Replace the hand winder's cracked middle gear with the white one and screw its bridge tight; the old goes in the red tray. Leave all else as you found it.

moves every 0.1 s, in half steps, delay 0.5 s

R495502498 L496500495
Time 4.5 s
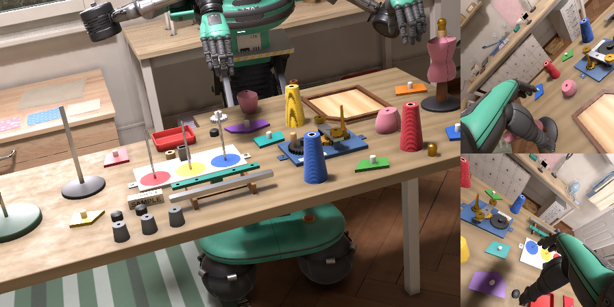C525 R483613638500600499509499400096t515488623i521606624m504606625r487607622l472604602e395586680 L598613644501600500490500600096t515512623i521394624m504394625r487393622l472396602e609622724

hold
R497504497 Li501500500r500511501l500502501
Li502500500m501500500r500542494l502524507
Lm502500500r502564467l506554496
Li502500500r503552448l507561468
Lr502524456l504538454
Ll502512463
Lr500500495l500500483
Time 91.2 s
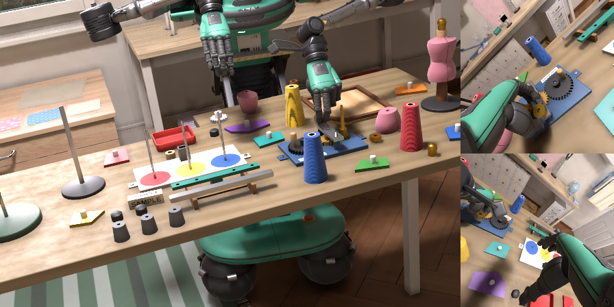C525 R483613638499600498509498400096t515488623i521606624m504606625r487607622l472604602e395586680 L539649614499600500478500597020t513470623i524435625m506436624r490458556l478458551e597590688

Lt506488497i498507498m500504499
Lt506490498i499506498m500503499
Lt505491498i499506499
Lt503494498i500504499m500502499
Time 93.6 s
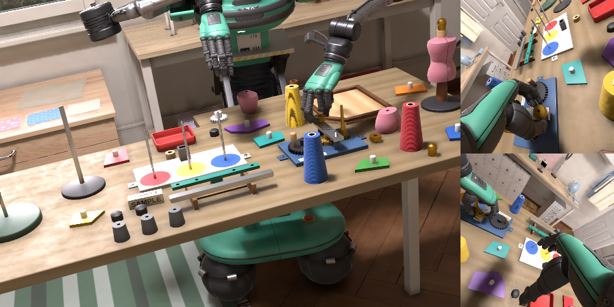C525 R483613638499600498509498400096t515488623i521606624m504606625r487607622l472604602e394586680 L538649614501600500579499562033t514477624i524429626m506430625r490459564l478460557e602589692

L497506486499572498500e420474468
L498504488499534498500
hold
hold
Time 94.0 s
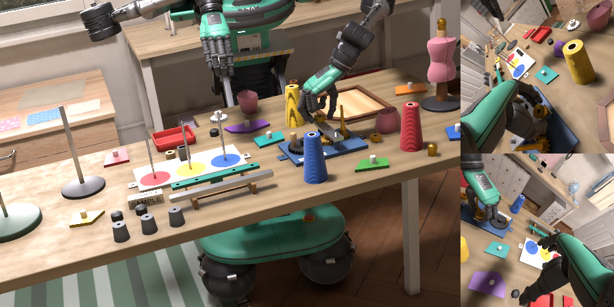C525 R483613638499600498509498400096t515488623i521606624m504606625r487607622l472604602e394586680 L539649613501600500600499494033t514478624i524429626m506430625r490459566l479460559e587595683

hold
hold
L496504489t501497500i500504500m500503500
L496504489499498498500t501496500i500506500m500505500
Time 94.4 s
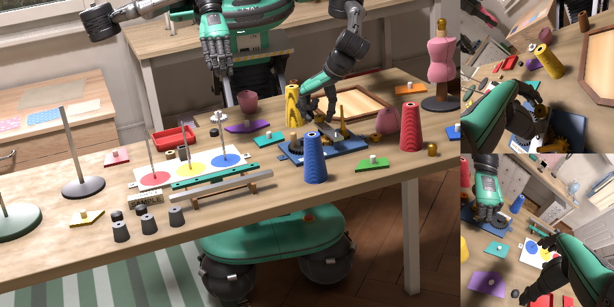C525 R483613638500600498509498400096t515488623i521606624m504606625r487607622l472604602e395586680 L538649613499600500584501445033t514478624i524429626m506430625r490459566l478461560e566592674

L498504490500496500500t500496500i500506500m500505500
L500504489502496499500t500496500
L500504489502494499500t500500501i500501500m500502500
L498504490500486500500t501491498i499507498m500505498r500500499l501499499
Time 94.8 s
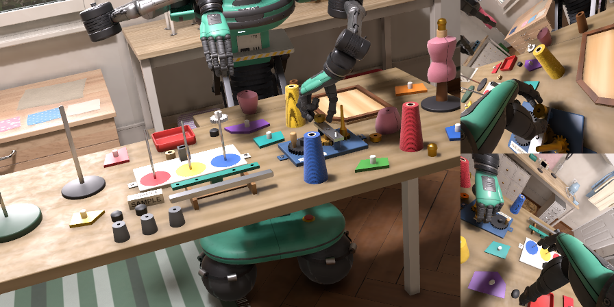C525 R483613638499600498509498400096t515488623i521606624m504606625r487607622l472604602e395586680 L538649613500600499584500445033t514478624i524429626m506430625r490459566l478461560e565592674

L501504496500452500500t502480494i498513496m499510496r500500497l501500497
L501504497502416499500t503475491i498515495m499511495
L501502497503394501500t504478493i498512496m499508497r500500497l501500497e655508580
L499500498501386502500i498513496m500509497r500500497l501499497
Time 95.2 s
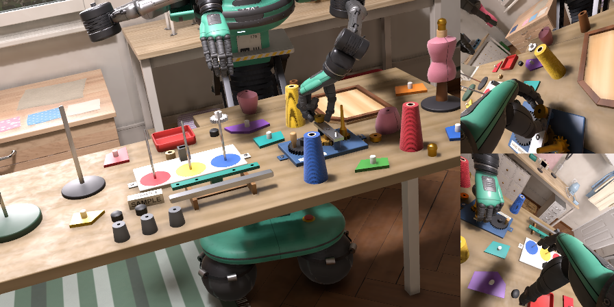C525 R483613638499600498509498400096t515488623i521606624m504606625r487607622l472604602e394586680 L538649613500600499585500447024t515474624i524434626m506435625r490459566l478461560e567592674

L496500501500394500500t505482494m500508497
L496502501500408500500t505485496i498511498m500507498r500500497l500500498e583472563
L496502499501416502500t505489497i498508498m500505498l500500498
L494502500501418502500t506491498i498507498m500503499r500499497l500500498
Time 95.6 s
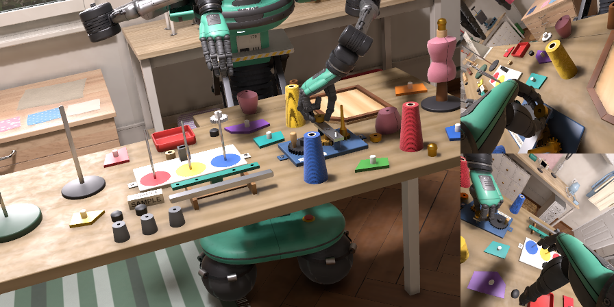C525 R483613638500600498509498400096t515488623i521606624m504606625r487607622l472604602e394586680 L538649613501600500598499478020t513471624i524436625m506438624r490460564l479461558e582594680

L494502500500418500500t505494498i499506498m500502499l500499498
L494504500500418500500t505495499i499505499m500502500
L494504500500412500500t505497500m500501500r500499500l500499500
L493504498499406498500t505493499i499506498m500503499
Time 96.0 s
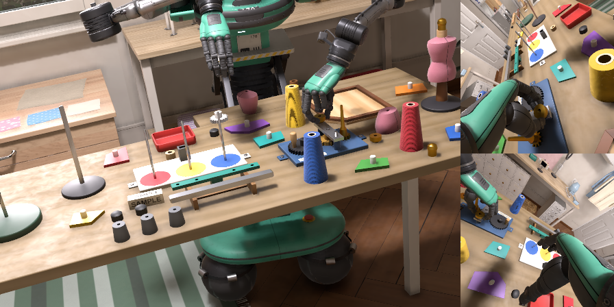C525 R483613638499600498509499400096t515488623i521606624m504606625r487607622l472604602e394586680 L539649613501600500585499552020t512471624i524436626m506437625r490460561l479460555e600591691

L493504498501398497500t505489498i499508498m500505498
L494504496502390499500t504490498r499499499l500499499
L493504494501384497500t504492498
L493504494501382497500t504493498i499507498m500503499r500499498e436514464
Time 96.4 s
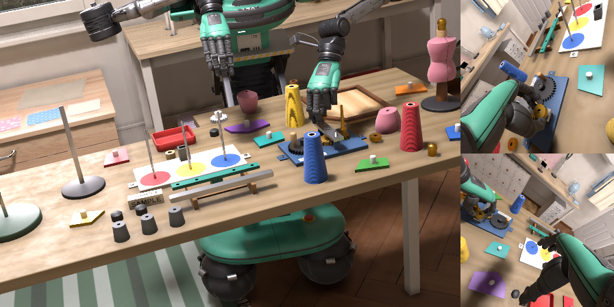C525 R483613638499600498509499400096t515488623i521606624m504606625r487607622l472604602e394586680 L539649613500600500540500591021t513472624i524435626m506437625r490459558l479460552e603588693

L493504494501382497500t504494498i499506498e431512468
L493504494501384497500r500499500e430510472
L493504494501418497500t504490498m500503499e456502484
L493504492501464497500t504485496i498509497m500506498r500500501
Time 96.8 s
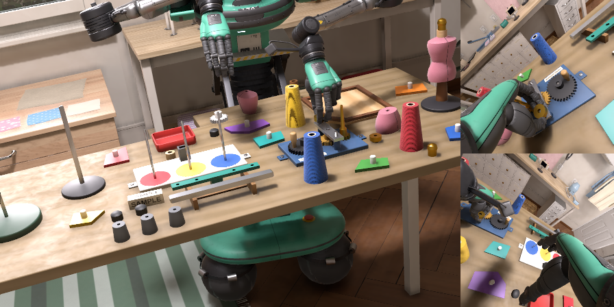C525 R483613638499600498509498400096t515488623i521606624m504606625r487607622l472604602e395586680 L539649614499600501468499595021t514472624i524435626m506436625r490458558l478459552e595591686

Lt505478493i498513496m500510496
Lt505477493i498514496r500500499
Lt505480494i498512497m500509497
L493504492500504500500t502491498i499505499m500504499r500500499
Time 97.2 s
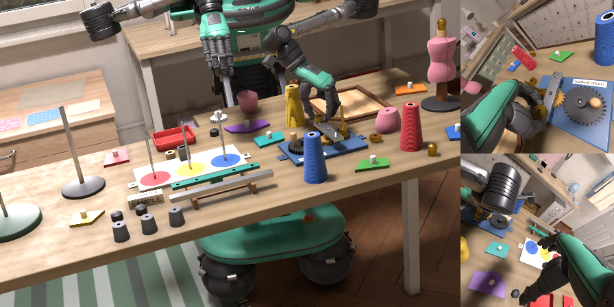C525 R483613638499600498509498400096t515488623i521606624m504606625r487607622l472604602e394586680 L538649614499600500407499537022t515473624i524436626m506437625r490457556l478458551e574594677

L493504494500512500500t500501500i500499500m500499500r500500501
L495504493500544500500t500502500m500499500
L495504493500584500500t500502500i500499500m500498500
L496504495500610500500t500502500i500498500m500498500e624476548
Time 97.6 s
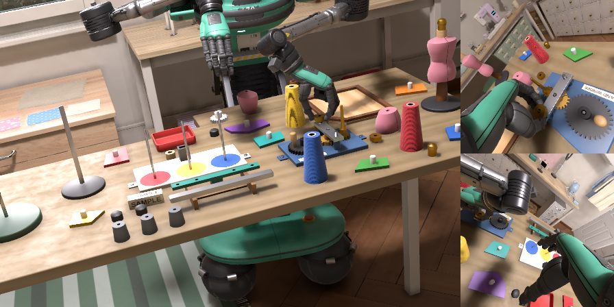C525 R483613638499600498509498400096t515488623i521606624m504606625r487607622l472604602e394586680 L538649614500600500402500522020t514472624i524436625m506437625r490457557l478458551e570594676

L497502497500616500500t500504500i500497500m500497500
L497502499500616500500t500503500i500497499m500498499
L497502497500616500500t500501500m500498499e605482572
L499504496500610500500i500498500m500498500r500502503l500501501
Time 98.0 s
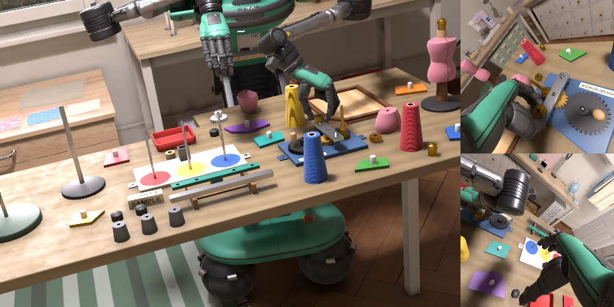C525 R483613638499600498509498400096t515488623i521606624m504606625r487607622l472604602e394586680 L538649614500600500406500535024t514473624i524434626m506435625r490457557l478458551e574593677

L499504496501600502500r500502504e567478556
L501502496501592502500i500499500r500501504l500501501
L500500494499584503500t501501500m500499500r500501504l501503503
L499502492499578503500r500501503l501501505
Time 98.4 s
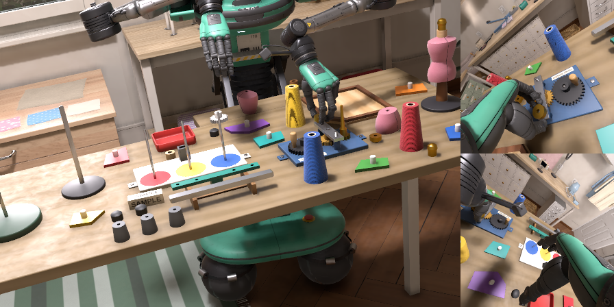C525 R483613638500600498509498400096t515488623i521606624m504606625r487607622l472604602e394586680 L538649614500600500464500593030t514477624i524431626m506432625r490457557l478458551e593590685

L501504491501578502500m501499500r500501503l501501505
L500504494500582500500r500500502
L500502494500586500500r500500502l500500502e489538498
L500504494500594500500l500500502
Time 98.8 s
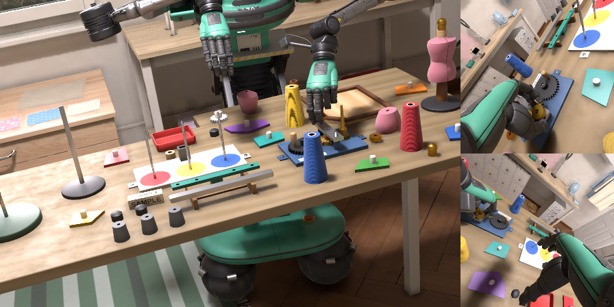C525 R483613638499600498509498400096t515488623i521606624m504606625r487607622l472604602e394586680 L538649614501600501538499592032t514476624i524429626m506430625r490459561l478459553e603586692

L498506494500606500500
L497504492500608500500
L497506491500604500500
L497506486500590500500
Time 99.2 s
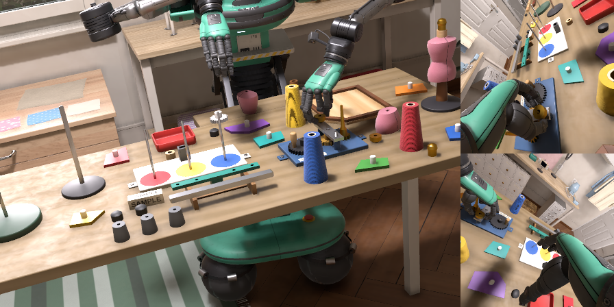C525 R483613638499600498509498400096t515488623i521606624m504606625r487607622l472604602e394586680 L538649614501600500583499555033t515477624i524429625m506429625r490460565l479461558e601589691

L497504486499554498500
L498504488e506488498
hold
hold
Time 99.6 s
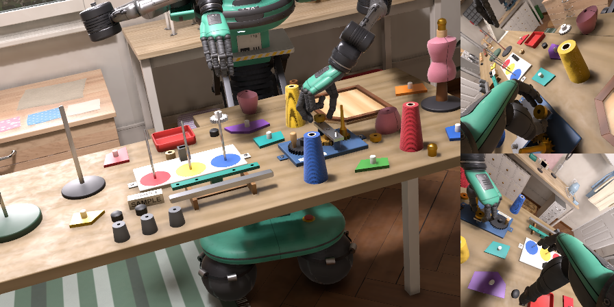C525 R483613638499600498509498400096t515488623i521606624m504606625r487607622l472604602e394586680 L538649613500600500599500485033t515477624i524429625m507429625r490460566l479461560e585595681

hold
Lt500498500i500503500m500503500
L498504490t500496500i500505500m500505500
L500504489500498500500
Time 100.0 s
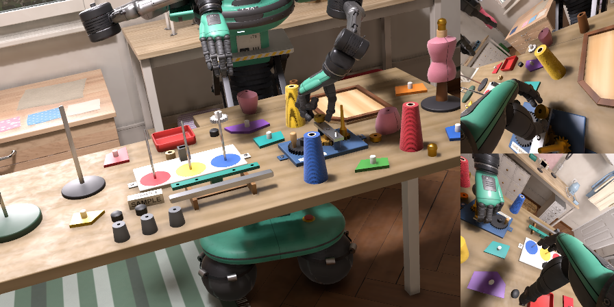C525 R483613638500600498509498400096t515488623i521606624m504606625r487607622l472604602e394586680 L538649613500600499584500445033t515477624i524429625m507429625r490460566l479461560e565592674

L500506489500494500500t500497500i500504500m500504500
L498506490500492500500t500497500i500501500
L499504492502486499500t500500501
L500504494502452499500t501491498i499506498m499504498r500500499l500500499
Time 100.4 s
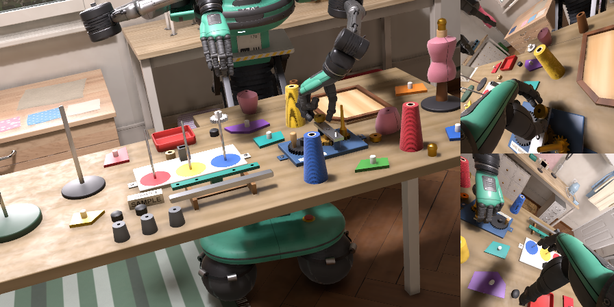C525 R483613638499600498509498400096t515488623i521606624m504606625r487607622l472604602e395586680 L538649613500600500584499445032t515477624i524430625m507430625r490460566l479461560e566591674

L501504496502416499500t502479494i498511497m499510496r500500497l501500497
L502502499501394502500t504471489i498515495m499513494e659504580
L500502500499388503500r500500497
L496500501501394502500t504473490i498517495m500514495r500500497l501500497
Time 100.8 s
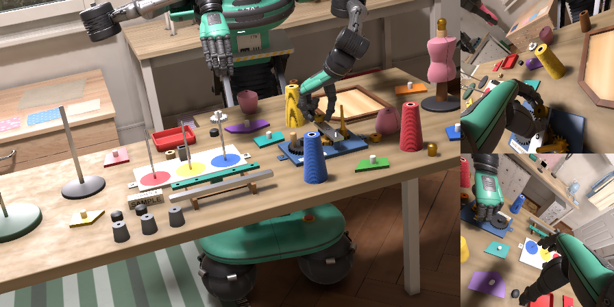C525 R483613638499600498509498400096t515488623i521606624m504606625r487607622l472604602e394586680 L538649613500600499586499448024t515473624i524434626m507435625r490460566l479461560e568592675

L496500499501406502500
L494502500500416500500t505477492i498515496m500512496r500500497e561468550
L494502502500418500500t505482494i498510497m499509496r500500497l500500498
L496502499500420500500t505487497i498508498m499506498l500500498e536488534
